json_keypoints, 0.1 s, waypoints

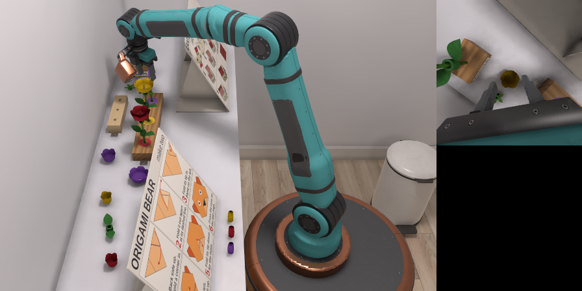R 702 -426 62, -9 -14 -99, -85 52 0, 53. Base. Camera 297 1019 1048, 7 -74 -67, -100 -10 0
{"arm": {"points": [712.9, -408.9, 180.7, 733.6, -444.9, 62.3, 671.0, -407.0, 62.5]}, "base": [0.0, 0.0, 0.000]}

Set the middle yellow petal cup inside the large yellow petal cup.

{"arm": {"points": [711.9, -407.9, 163.2, 733.3, -443.5, 44.9, 670.4, -406.0, 44.9]}, "base": [0.3, -0.2, 0.001]}
